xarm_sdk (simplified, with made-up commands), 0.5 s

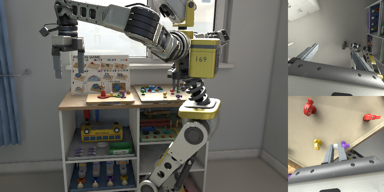R 169 -426 835, 0 0 -100, -100 -3 0, 15. L 309 466 1061, 0 0 -100, 0 -100 0, 110. Base. Camera -246 1175 1197, 36 -90 -24, -93 -37 1
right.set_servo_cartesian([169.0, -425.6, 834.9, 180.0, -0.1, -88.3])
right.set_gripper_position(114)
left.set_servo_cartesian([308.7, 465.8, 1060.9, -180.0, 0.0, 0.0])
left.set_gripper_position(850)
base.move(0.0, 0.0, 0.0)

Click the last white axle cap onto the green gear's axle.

right.set_servo_cartesian([302.7, -368.7, 848.7, 180.0, 0.2, -79.7])
right.set_gripper_position(0)
left.set_servo_cartesian([308.7, 465.9, 1060.7, -180.0, 0.0, 0.0])
base.move(0.1, 0.0, 0.0)
